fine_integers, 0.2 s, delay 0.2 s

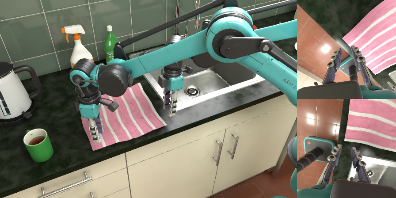R 470 434 990, -2 7 -100, 100 -1 -2, 32. L 458 719 996, -1 -1 -100, 87 -49 0, 32. Camera -224 806 1710, 70 -29 -65, -41 -91 -3
46965,43379,99042,-21915,-21649,-570,3233,45848,71904,99645,27112,15802,-157,3232

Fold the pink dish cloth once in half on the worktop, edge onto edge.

46345,45585,97054,-19973,-23388,-871,3234,46488,73948,96862,26139,17416,-3,3232
